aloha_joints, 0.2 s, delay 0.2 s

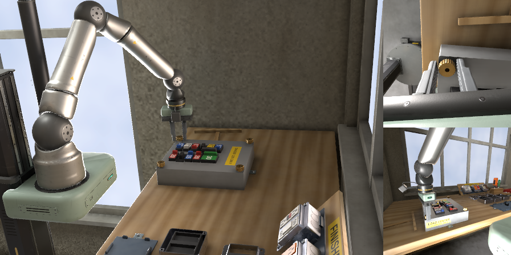R joints -81 34 -31 112 26 41 116, 299 399 75, 0 0 -100, 99 16 1, 29. Torso joints 550. Camera 779 -1079 703, -26 90 -36, 97 25 -7
[-1.422, 0.589, -0.534, 1.954, 0.446, 0.710, 2.024, 0.27, 0.550]

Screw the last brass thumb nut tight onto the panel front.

[-1.425, 0.586, -0.540, 1.953, 0.446, 0.714, 2.036, 0.33, 0.550]
